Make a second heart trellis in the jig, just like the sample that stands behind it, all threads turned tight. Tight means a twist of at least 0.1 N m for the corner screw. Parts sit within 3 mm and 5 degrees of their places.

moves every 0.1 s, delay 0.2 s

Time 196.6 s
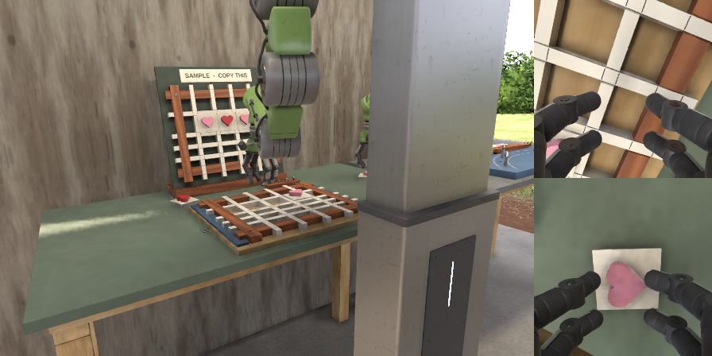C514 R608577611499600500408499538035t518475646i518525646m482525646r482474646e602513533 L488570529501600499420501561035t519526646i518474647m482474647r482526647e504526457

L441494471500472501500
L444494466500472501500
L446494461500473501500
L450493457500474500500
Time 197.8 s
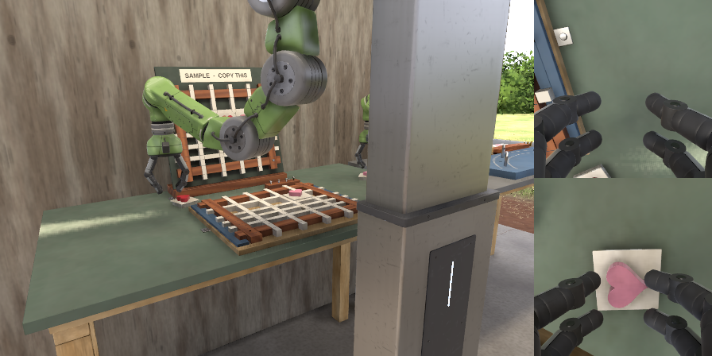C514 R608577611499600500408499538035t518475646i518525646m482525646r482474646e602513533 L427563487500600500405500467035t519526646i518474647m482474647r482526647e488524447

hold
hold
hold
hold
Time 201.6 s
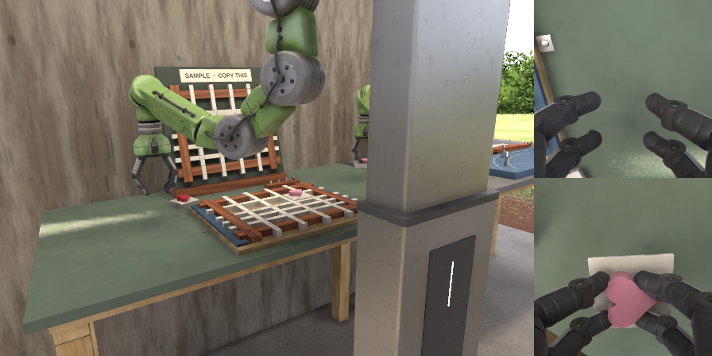C514 R596570602500600501402500521018t519483645i518517645m482517645r482483645e597515525 L424562484500600500406500465035t519526646i518474647m482474647r482526647e487523446

R444500460499470500500
R445500460499467501500
R447501459499466501500
R447500458499465501500
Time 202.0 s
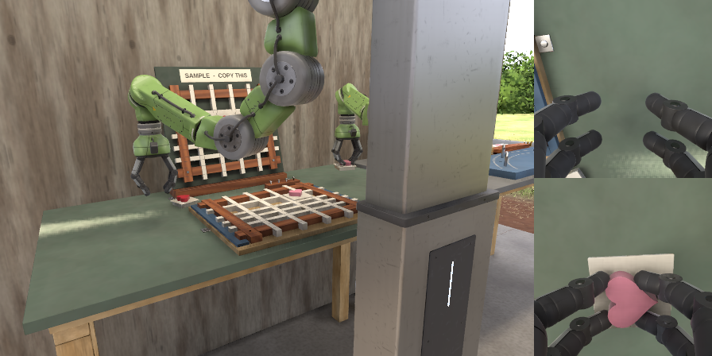C514 R576569589501600501401501485018t519483645i518517645m482517645r482483645e591518515 L424562484500600500406500465035t519526646i518474647m482474647r482526647e487523446

R447500456499464500500
R448500456499463500500
R449500455499463501500e492497482
R450500455499463501500e493496484
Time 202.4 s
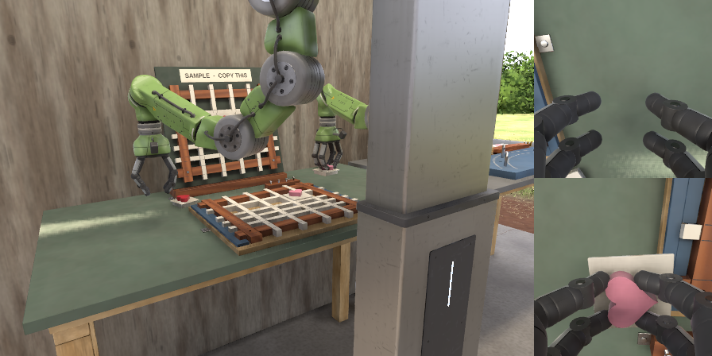C514 R554569572501600501420501439018t519483645i518517645m482517645r482483645e587520504 L424562484500600500406500465035t519526646i518474647m482474647r482526647e487523446

R451500454499463501500
R451500454499463501500
R451500453499465501500
R452500453499466501500r500527487
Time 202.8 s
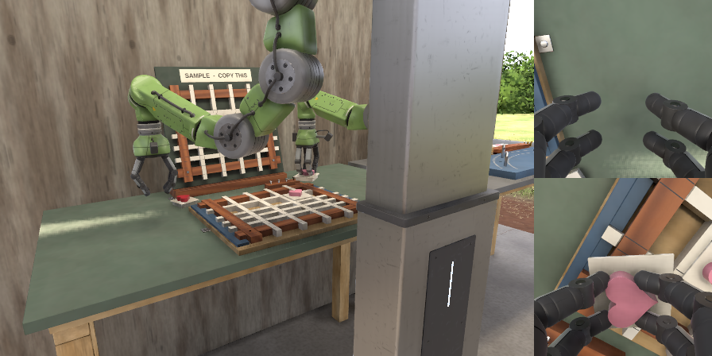C514 R533569553501600500461501408018t519483645i518517645m482517645r482483645e584519497 L424562484500600500406500465035t519526646i518474647m482474647r482526647e487523446

R452500452499467501500
R452499452499468501500
R452499453499471501500
R454500455499474501500
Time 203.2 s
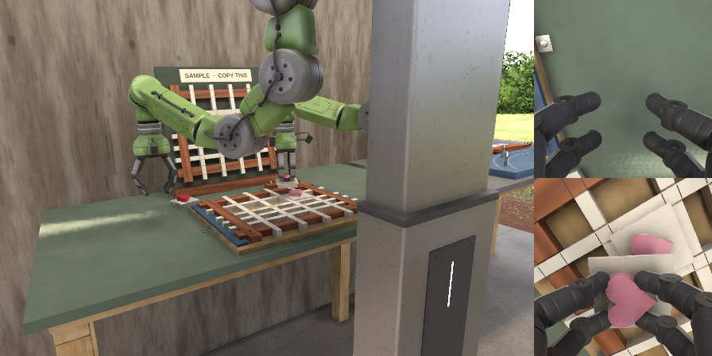C514 R511569532501600500514500401018t519483645i518517645m482517645r482483645e576517493 L424562484500600500406500465035t519526646i518474647m482474647r482526647e487523446

R460501459499478501500
R466502464499482501500
R474503473500489501500
R481504481500494501500
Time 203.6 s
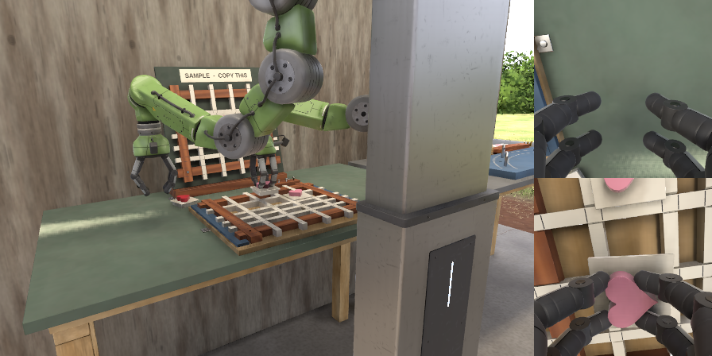C514 R493570515501600500544499410018t519483645i518517645m482517645r482483645e566516491 L423562484500600500406500465035t519526646i518474647m482474647r482526647e487523446

R491504489
hold
hold
R501498500
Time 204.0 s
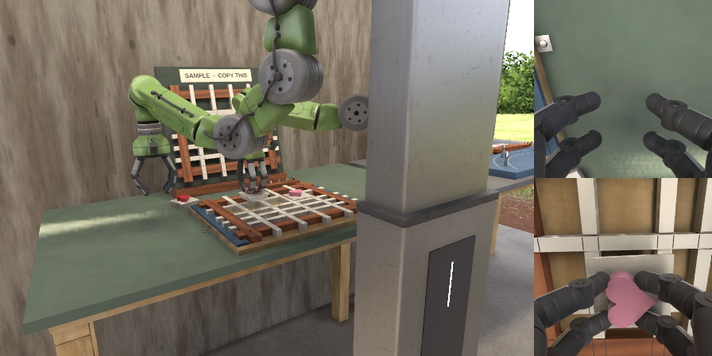C514 R488571510501600500549500413018t519483645i518517645m482517645r482483645e562515490 L423562484500600500406501465035t519526646i518474647m482474647r482526647e487523446

R501499500
R500503501500501501500
R501507501500502501500
R501509501
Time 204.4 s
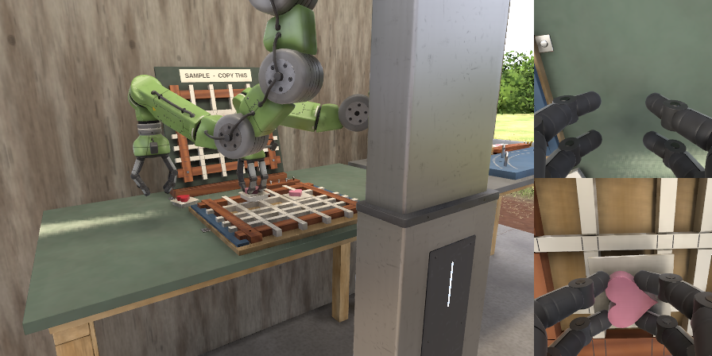C514 R488571510500600500549500413018t519483645i518517645m482517645r482483645e562515490 L424562484500600500406501465035t519526646i518474647m482474647r482526647e487523446

R501509501500501501500
R501509500
R502508500
R502507499
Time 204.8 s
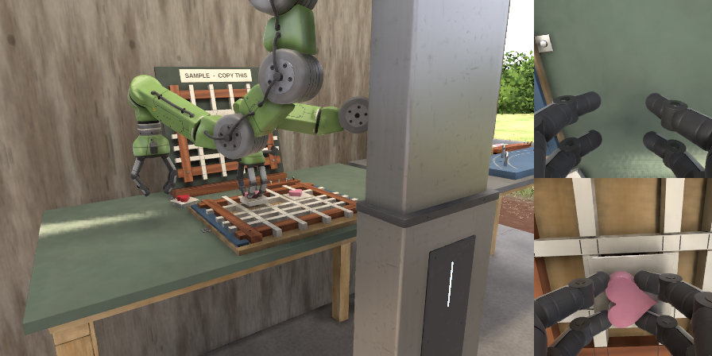C514 R488575511499600500547500412018t519483645i518517645m482517645r482483645e563517490 L423562484500600500406501465035t519526646i518474647m482474647r482526647e487523446

R501505500
R501505499
R501505500
R501505500r500526488
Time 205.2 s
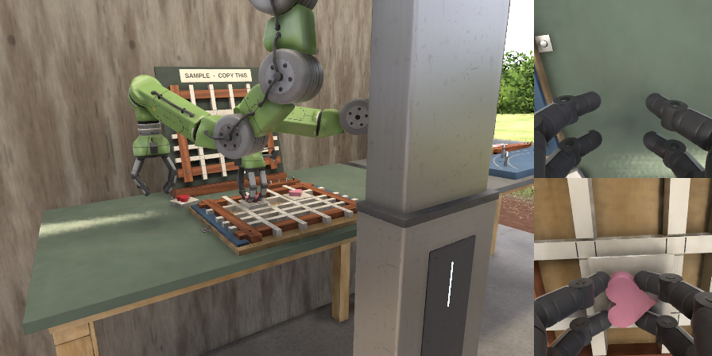C514 R488579511499600500547500412018t519483645i518517645m482517645r482483645e563518490 L424562484500600500406501465035t519526646i518474647m482474647r482526647e487523446

R501504500
hold
hold
R502500500500500500500
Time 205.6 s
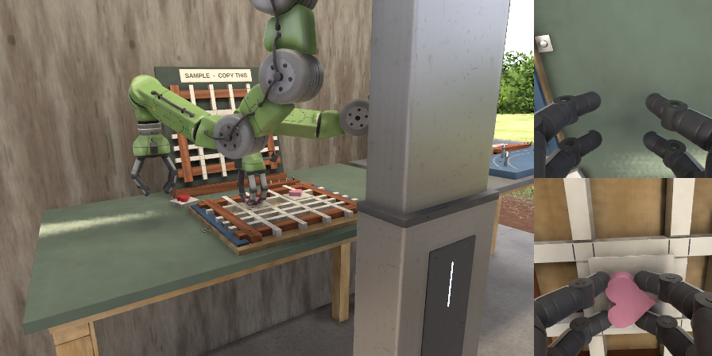C514 R488580511499600500547500412018t519483645i518517645m482517645r482483645e563518490 L424562484500600500406501465035t519526646i518474647m482474647r482526647e487523446

hold
Rt500515493i500478490m500478490r500520492
R501500500t500505498i500492497m500492497r500507498
Rt500499500i500501500m500501500r500499500
Rt500499500i500501500m500501500r500499500
Rt500498500i500501500m500501500r500498500
Rt500498500i500502500m500501500r500498500
Rt500495500i500504500m500505500r500495500
Rt500493501i500506501m500507501r500493501
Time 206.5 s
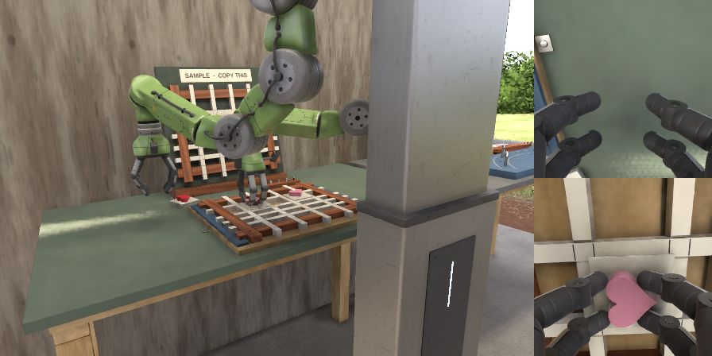C514 R488580511499600500547500412023t519481645i518519645m482519646r482481646e563518490 L424562484500600500406501465035t519526646i518474647m482474647r482526647e487523446

Rt500493501i500507501m500508501r500492501
Rt500494501i500507501m500507501r500493501
R502500499t499495501i500506501r500494501
Rt500500501i500505501m500504501
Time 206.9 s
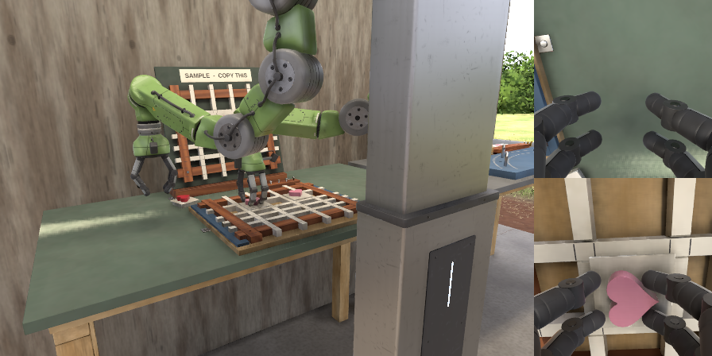C514 R488580511499600500547500412036t519473646i518525646m482526646r482475646e563518490 L424562484500600500406501465035t519526646i518474647m482474647r482526647e487523446

R502499499t500502500m500503501 L501499501
Rr500499501 L502501508500498500500
R501497499i500502501m500501501r500502500 L502503518500497500500
R501488500t500501500i500500501r500503500 L502505529500495500500
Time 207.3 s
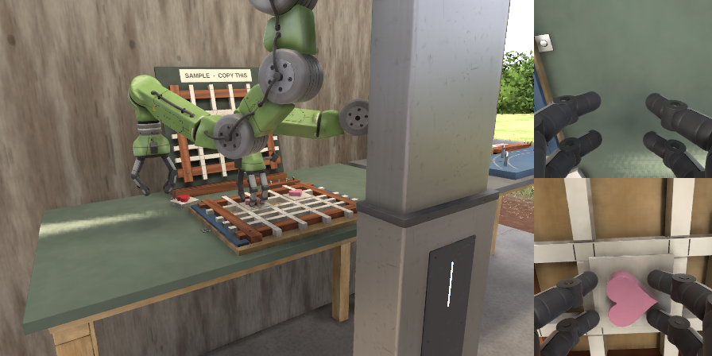C514 R488580511499600500547500412040t519473647i518529647m482529647r482471647e563518490 L424562485501600500407501464035t519526646i518474647m482474647r482526647e487523447

R502479503500501500500t500503500i500498500m500498500r500503500 L503506537500493501500
R507476516500504500500t500508500i500491499m500491499r500508499 L503508545500490501500
R514479531500508500500t500511500i500487499m500486499r500512500 L503509551500487501500
R521484546500513500500t500505500i500488500 L504510556501485500500
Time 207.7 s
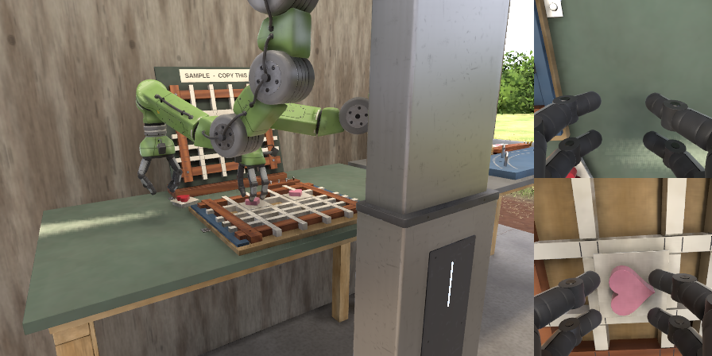C514 R489573513499600500545500411035t519476647i518527647m482527647r482474647e563517491 L424565499500600500411500455035t519526646i518474647m482474647r482526647e483523454

R524489555500518499500t500505500i500495500m500495500r500505500 L504510557501485500500
R525491560500522499500t500501500m500499500 L504511556501486501500
R526492561500524500500t500506499i500495498m500495498r500506498 L503511553501487501500
R526493560500525500500t500501500i500498500m500498500r500502500 L503511545501489501500
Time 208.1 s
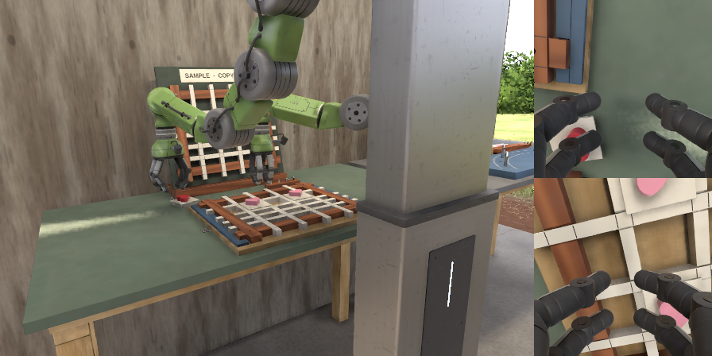C514 R496569531499600500527500404017t519484647i518517647m482517647r482484647e565515496 L425570520501600499420500440035t519526646i518474647m482474647r482526647e479520464

R526493560500526499500t500503499i500495499m500495499r500505499 L503510538502492501500
R526493560501526499500t500498501i500500501m500501501r500499501 L503511527502495501500
R526493560501526500500e498488531 L502511517
R526492559501524500500 L501507508
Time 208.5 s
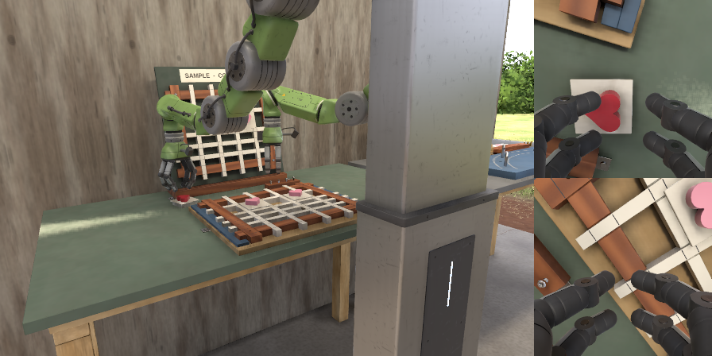C514 R506566557499600499491499400011t519487646i518514646m482514646r482487646e566513506 L426575538500600499429500429035t519526646i518474647m482474647r482526647e475513477

R525492557501521500500 L501502502501500500500
R523493551501517500500r500499500
R519494543501513500500
R515495533501509500500
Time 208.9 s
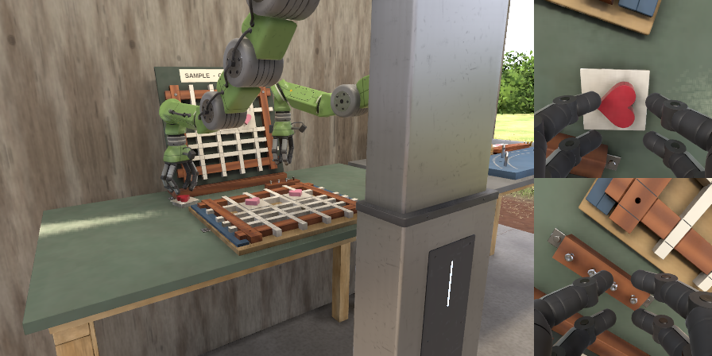C514 R517563581499600499459499409014t519485647i518515647m482515647r482486647e565508519 L426578541500600500430500428035t519526646i518474647m482474647r482526647e474510480

R511496525501505500500
R506498513
R503498504
hold
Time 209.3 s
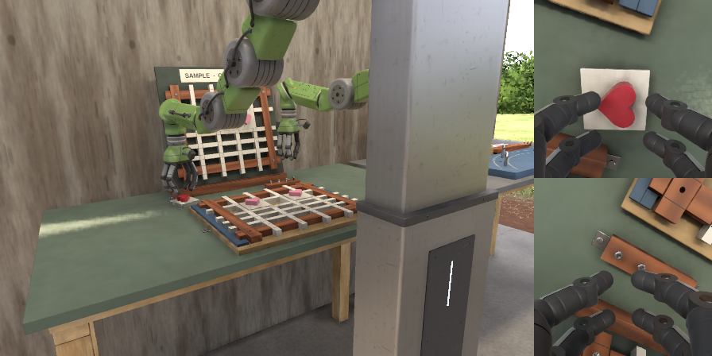C514 R522562595499600499449499414014t519485647i518515647m482515647r482485647e565503530 L426578541500600500430500428035t519526646i518474647m482474647r482526647e474511480

R501499498
hold
hold
L501507499
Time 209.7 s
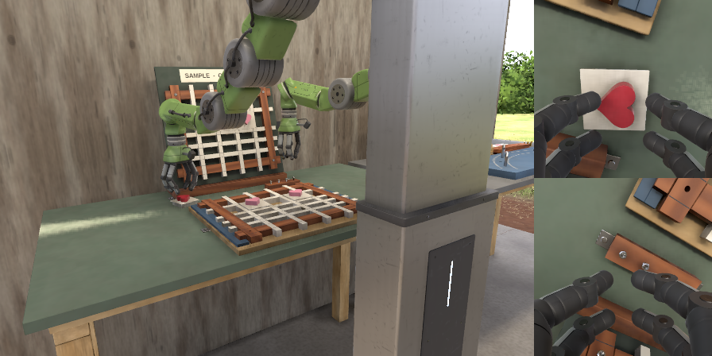C514 R522562595499600500449499414014t519485647i518515647m482515647r482485647e565503530 L426578541500600500430500428035t519526646i518474647m482474647r482526647e474511480

L502514499
L502515499500500501500
L501511499
L501508499
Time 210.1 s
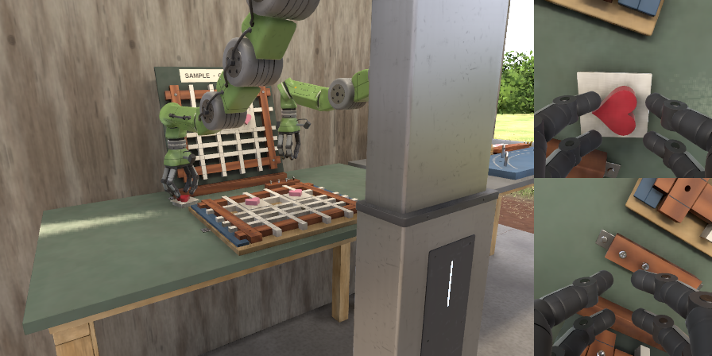C514 R522562595499600500449499414014t519485647i518515647m482515647r482485647e565503530 L426582541500600500430500428035t519526646i518474647m482474647r482526647e474511480

L501506499t500498500i500504500m500503500r500497500
L501503499t500492500i500506500m500505500r500494500
Lt500491500m500505500
Lt500496500i500506500m500505500r500494500
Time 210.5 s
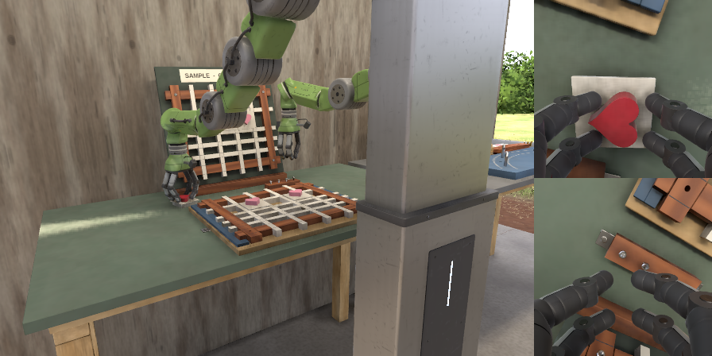C514 R522562595499600500449499414014t519485647i518515647m482515647r482485647e565503530 L426585541500600500430500428033t519525646i518475647m482475647r482525647e473511481

Lt500497500i500506500m500505500r500494500
Lt500499500i500502500m500502500r500498500
Lt500490497i500513495m500512496r500487495
Lt500483493i500524489m500523490r500477489
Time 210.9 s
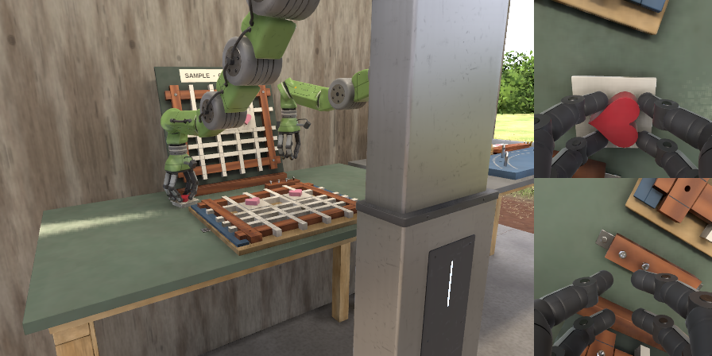C514 R522562595499600500449499414014t519485647i518515647m482515647r482485647e565503530 L426585541500600500430500428023t519519647i518480648m482480647r482519647e473511481

Lt500486494i500519492m500518492r500482492
Lt500489496i500516494m500515494r500485494
Lt500490496m500514495r500486495
Li500515494m500513495
L502497498t499491496r500487495
Li500514495
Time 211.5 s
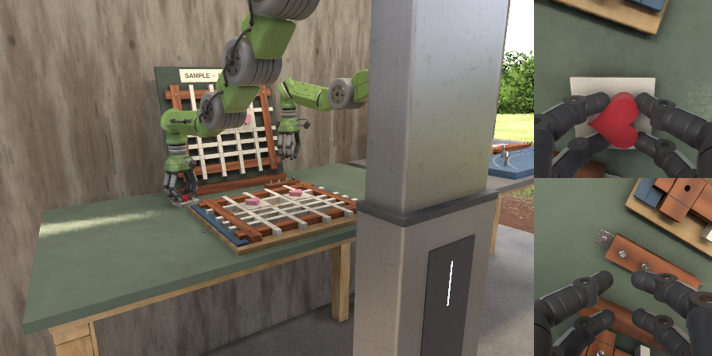C514 R522562595499600500449499414014t519485647i518515647m482515647r482485647e565503530 L426585541500600500430500428019t519516646i518482646m482482646r482517646e473511480

hold
hold
L501498499t500489496i500516494m500514495r500485494
L501495499
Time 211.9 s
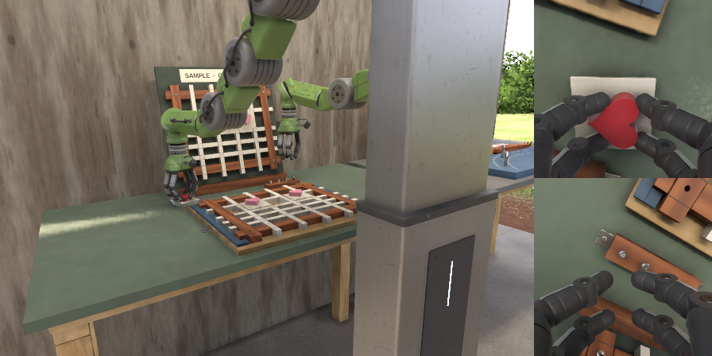C514 R522562595499600500449499414014t519485647i518515647m482515647r482485647e565503530 L426585541499600500430500428019t518517646i518482646m482482646r482517646e474511480

L501485499
L503476498500501500500
L511467497500505500500t500488496i500517494m500516494r500484494
L523465494500511500500t500487495i500519492m500518493r500482493
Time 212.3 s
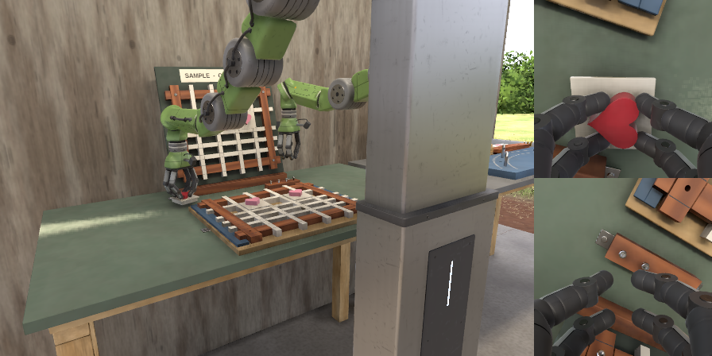C514 R522562595499600500449499414014t519485647i518515647m482515647r482485647e565503530 L426580541499600500430500429019t519517646i518482646m482482646r482517646e474512479

L541473489499523500500t500485494i500521491m500520492r500480492
L556484485499534499500i500522490m500521491r500479491
L562494483499541499500i500521491m500520492r500480492
L561498484499544499500t500486494m500519492r500481492
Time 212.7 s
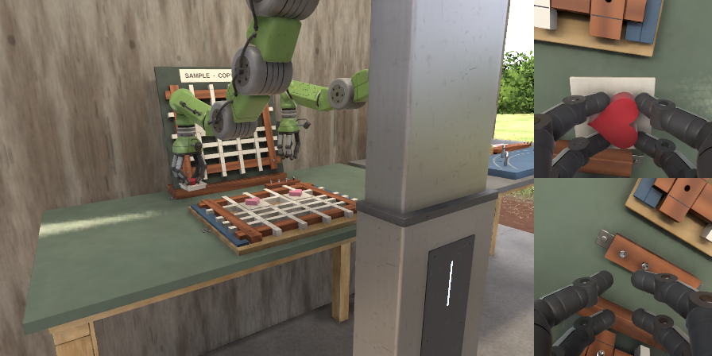C514 R522562595499600500449499414014t519485647i518515647m482515647r482485647e565503530 L438570538499600501416499446018t519516646i518482646m482482646r482517646e480516475

L559500484498545500500
L557500485498546500500
L557501485499546499500t499487494i500520492m500518493r500482492
L558501485499545499500
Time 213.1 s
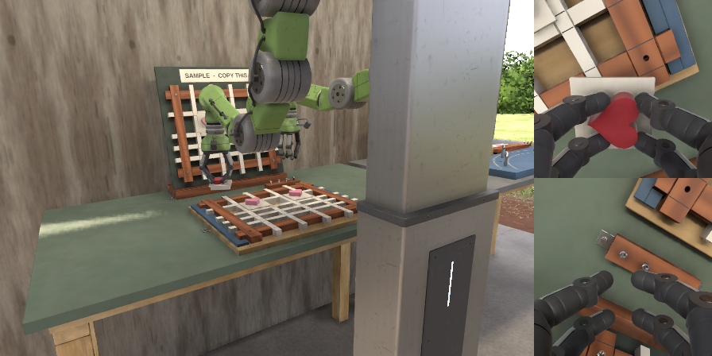C514 R523562595499600500449499414014t519485647i518515647m482515647r482485647e565503530 L462568532499600500400499505018t519516646i518482646m482482646r482517646e494524465

L559501484499544499500
L561501484499543499500
L556501485499537499500t500485494i500522491m500520492r500480492
L549502487499528499500
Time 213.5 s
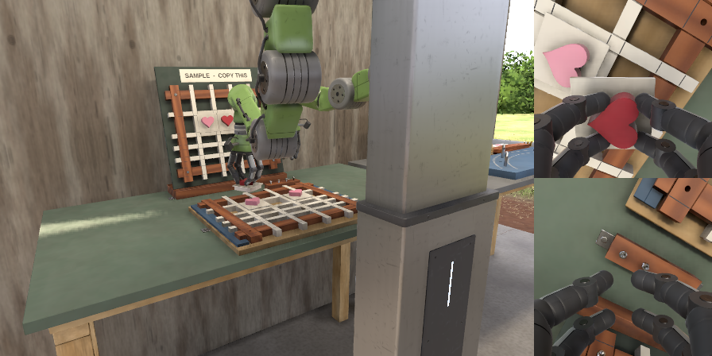C514 R522562595499600500449499414014t519485647i518515647m482515647r482485647e565503530 L485569526499600500422499563018t519516646i518482646m482482646r482517646e504527455

L538504489500518499500
L527506492500510499500
L514504495500504499500t499488495i500518492m500517493r500483493
L505502498t499490496i500515494m500513495r500487495
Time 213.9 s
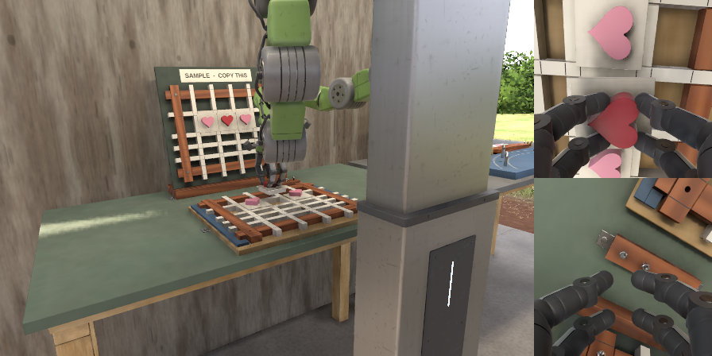C514 R523562595499600500449499414014t519485647i518515647m482515647r482485647e565503530 L505570521499600500450499586018t519516646i518482646m482482646r482517646e510528446

hold
Lt500490496
Li500516494m500515495r500486495
hold
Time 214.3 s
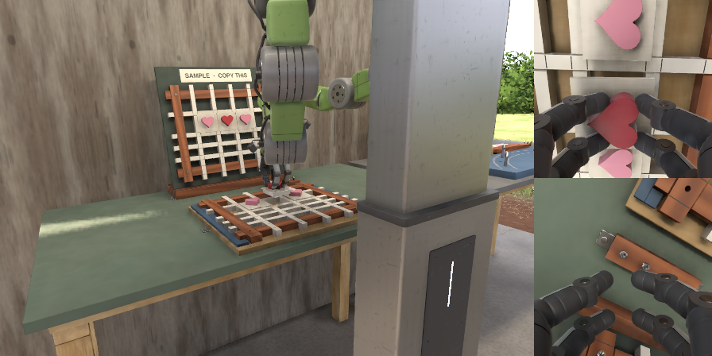C514 R522562595499600500449499414014t519485647i518515647m482515647r482485647e565503530 L506571520500600500451500587019t518516646i518481646m482482646r482517646e510528446

hold
L500500499
hold
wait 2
L500504499500501500500
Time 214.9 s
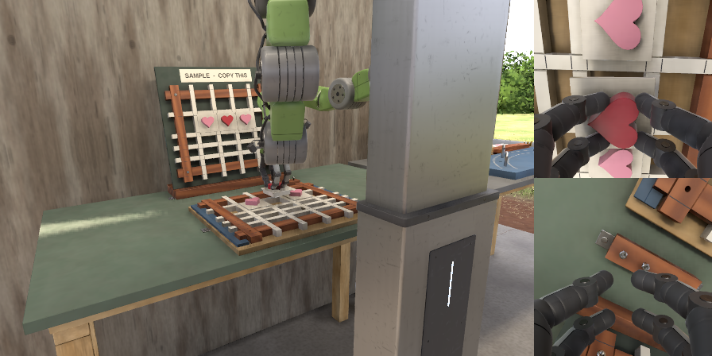C514 R523562595499600500449499414014t519485647i518515647m482515647r482485647e565503530 L506571520500600500451500587019t519516646i518481646m482482646r482517646e510528446

L500508500500502500500
L500510500
L500510499500501500500
L500509499
L500508499
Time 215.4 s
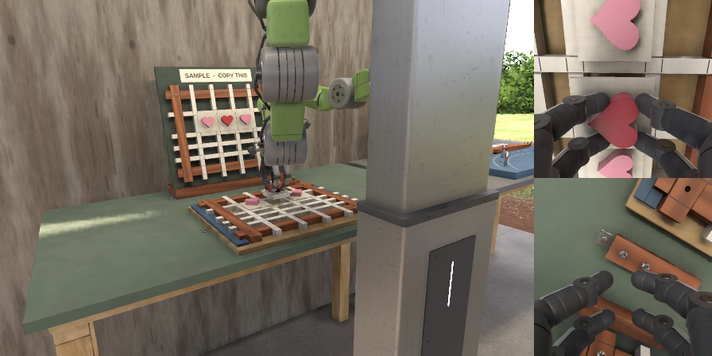C514 R523562595499600500449499414014t519485647i518515647m482515647r482485647e565503530 L506574521500600500452500588019t519516646i518481646m482482646r482517646e510529445

L500506499
L500506498
L500505499
L500505499
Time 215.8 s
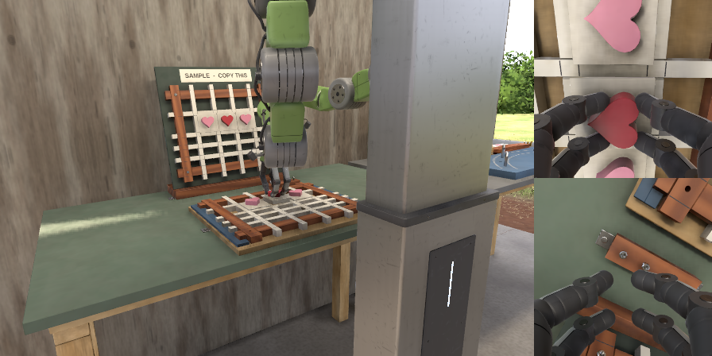C514 R523562595499600500449499414014t519485647i518515647m482515647r482485647e565503530 L506578521500600500453500588019t519516646i518481646m482482646r482517646e510530445

L501505499
L501504499
L500502499
L500501499
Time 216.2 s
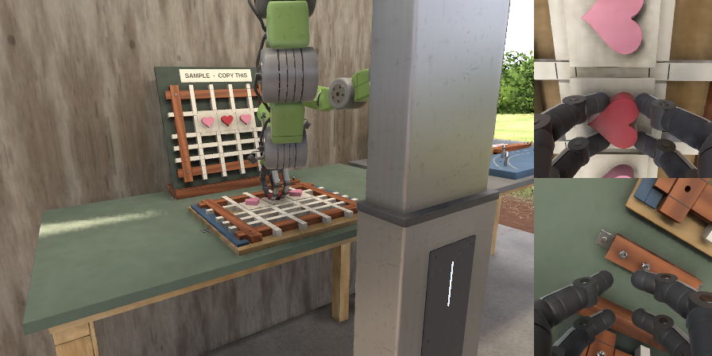C514 R523562595499600500449499414014t519485647i518515647m482515647r482485647e565503530 L506580520500600500453500588019t519516646i518481646m482482646r482517646e510530445

Lt500488495i500518493m500517493r500484493
Lt500486494i500520492m500519492r500481492
Lt500489496i500516494m500515494r500485494
Lt500496499i500506499m500505499r500495499
L500500499t500501500i500499500m500499500r500501500
Lt500502500i500499500m500499500r500502500
L500499499t500502500i500498500m500498500r500502500
Lt500502500i500498500m500498500r500502500
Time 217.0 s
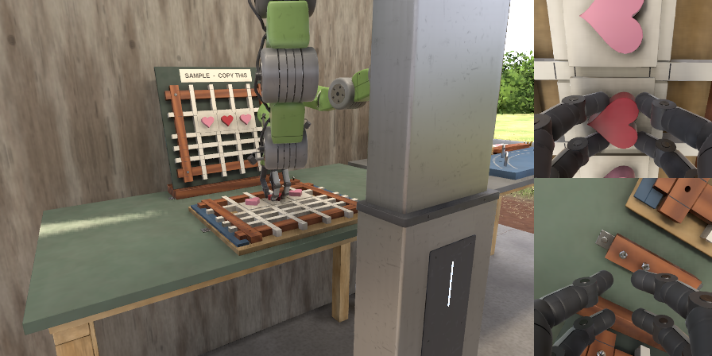C514 R523562595499600500449499414014t519485647i518515647m482515647r482485647e565503530 L506580521500600500453500588022t519518646i518480646m482480646r482519646e510531445

L500497499t500506500i500494500m500494500r500506500
L500489499t500506500i500493500m500493500r500506500
L501481499i500495500m500495500
L501478499i500499500m500498500
L501480499t499501500
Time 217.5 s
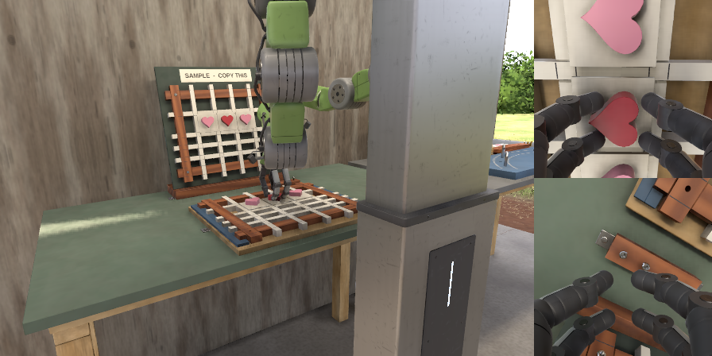C514 R522562595499600500449499414014t519485647i518515647m482515647r482485647e565503530 L505579521500600500453500588032t519523646i518475646m482476646r482523646e510530445

L500487499
hold
hold
hold
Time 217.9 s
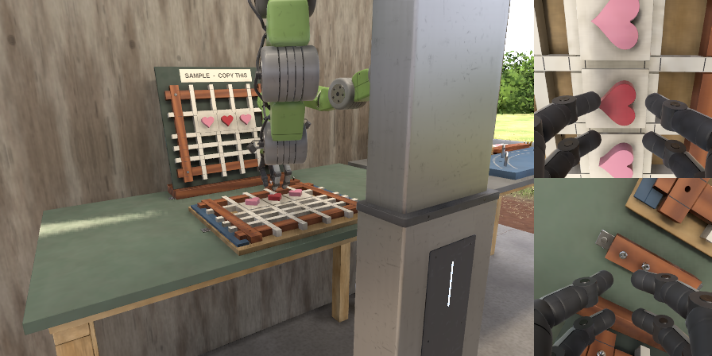C514 R523562595499600500449499414014t519485647i518515647m482515647r482485647e565503530 L506571520500600500453500588035t518525646i518474646m482473646r482525646e510528446

Rt500497501i500503501m500503501r500497501
Rt500483504i500517504m500517504r500483504
Rt500462505i500538505m500538505r500462505
Rt500452500i500548500m500550500r500452500
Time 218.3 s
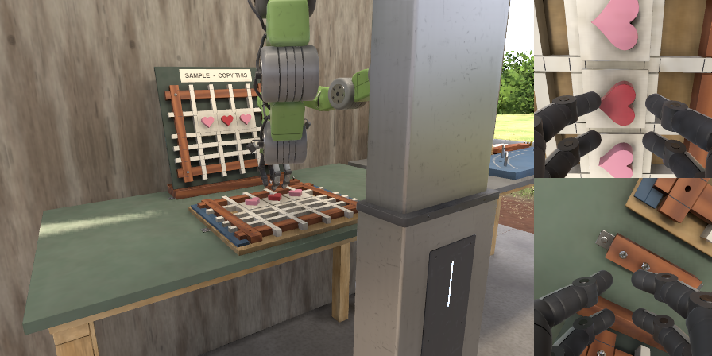C514 R523562595499600500449499414022t519481648i518518648m482519648r482481648e565503530 L505571521500600500453500588035t518526646i518474646m482473646r482525646e510528446

Rt500461496i500545496m500544496r500456496
Rt500476494
Rt500487496
hold
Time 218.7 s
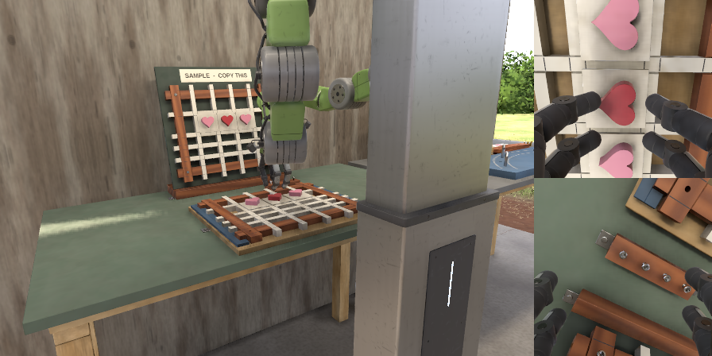C514 R523562595499600500449499414116t519434649i518566649m482566649r482434649e565503530 L506571520500600500453500588035t518526646i518474646m482473646r482525646e510528446

Rr500498499
hold
Rt500501501
R500505499t500510501i500494500m500495500r500505500
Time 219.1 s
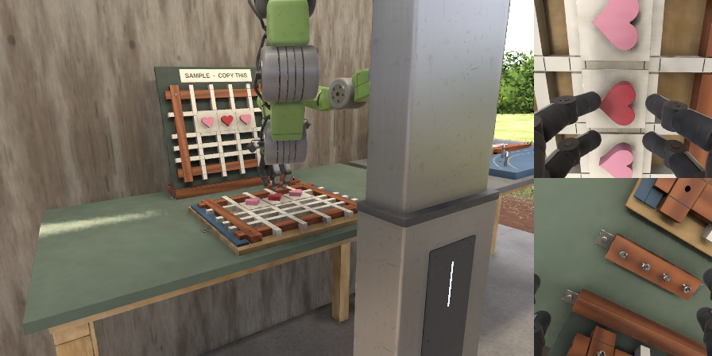C514 R523562595499600500449499414126t519425646i518574647m482573647r482426647e565503530 L506571520500600500453500588035t518526646i518474646m482473646r482525646e510528446

R500515499t500514501i500489500m500489500r500511500
R500525498i500489500m500489500r500512500
R500533498t500508499i500490499m500490499r500511499
R500533499t500505499i500490499m500490499r500511499
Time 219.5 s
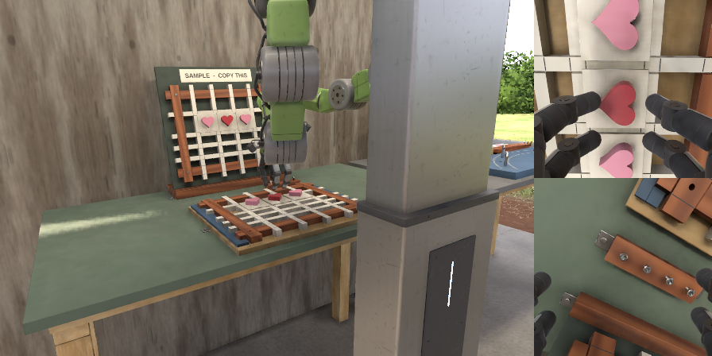C514 R522566595499600500449499414114t519436647i518566647m482566647r482434647e565504530 L506571520500600500453500588035t518526646i518474646m482473646r482525646e510528446

R500529499t500505500i500490500m500489500r500512500
R500519499501500500500t500505500i500489500m500488500r500513500
Rt500507500i500488499m500487498r500513497
Rt500508500i500489496m500488494r500512492
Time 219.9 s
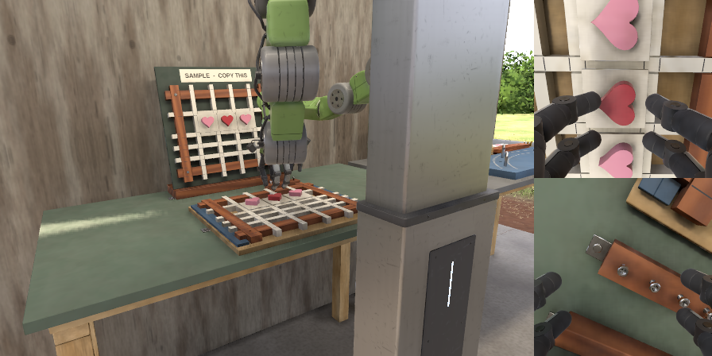C514 R522579595499600499449499414095t519443647i518554647m482553647r482447646e565507530 L505571521500600500453500588035t518526646i518474646m482473646r482525646e510528446

Rt500508500i500488491m500487489r500513487
Rt500508499i500487485m500488486r500512487
R501500499t500509495i500488487m500489489r500511491
Rt500509491i500490492m500490494r500510496
